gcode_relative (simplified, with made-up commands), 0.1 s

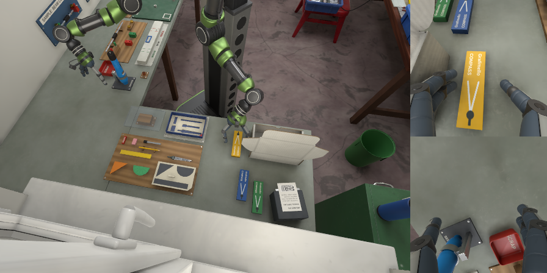R 576 -259 107, 10 7 -99, 35 -93 -3, 126, tips 0 -75 146, 12 74 147, -12 74 147. L 223 487 31, 41 47 -78, 65 -75 -11, 74, tips 0 46 146, 12 -45 147, -12 -45 147. Base. Camera 612 769 974, -27 -37 -89, -78 63 -3

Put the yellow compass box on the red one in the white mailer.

T2 G91 G1 X0.7 Y0.7 Z-2.8 A0.0 B0.0 C0.0 S74.1
